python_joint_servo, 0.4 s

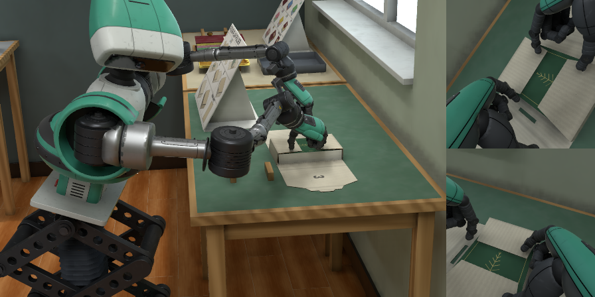R joints 100 2 -85 79 55 -54 82, 571 242 49, -11 50 -86, 98 22 0, 48, tips 15 4 124, 15 89 124, 6 44 74, -10 40 66, -21 39 60. L joints 115 79 -90 103 91 -75 10, 533 363 67, -26 4 -96, -93 24 26, 49, tips 15 -4 124, 14 -92 124, 6 -44 74, -10 -40 66, -21 -39 60. Torso joints 115. Base. Camera 500 -1733 760, -8 94 -34, 100 7 -4
right.servo_j([1.740, 0.033, -1.476, 1.377, 0.952, -0.942, 1.436])
right.gripper.move(0.048)
right.move_thumb(0.015, 0.004, 0.124)
right.move_index(0.015, 0.089, 0.124)
right.move_middle(0.006, 0.044, 0.074)
right.move_ring(-0.010, 0.040, 0.066)
right.move_little(-0.021, 0.039, 0.060)
left.servo_j([2.000, 1.380, -1.565, 1.799, 1.580, -1.307, 0.182])
left.gripper.move(0.049)
left.move_thumb(0.015, -0.004, 0.124)
left.move_index(0.014, -0.092, 0.124)
left.move_middle(0.006, -0.044, 0.074)
left.move_ring(-0.010, -0.040, 0.066)
left.move_little(-0.021, -0.039, 0.060)
torso.move(0.115)
base.move(0.000, 0.000, 0.000)

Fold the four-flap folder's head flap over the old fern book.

right.servo_j([1.738, 0.033, -1.479, 1.379, 0.946, -0.940, 1.440])
right.gripper.move(0.050)
right.move_thumb(0.014, 0.002, 0.124)
right.move_middle(0.007, 0.044, 0.075)
right.move_ring(-0.010, 0.040, 0.067)
left.servo_j([1.952, 1.440, -1.586, 1.892, 1.503, -1.270, 0.298])
left.gripper.move(0.048)
left.move_thumb(0.016, -0.004, 0.123)
left.move_index(0.015, -0.091, 0.124)
left.move_middle(0.006, -0.044, 0.075)
left.move_ring(-0.010, -0.040, 0.067)
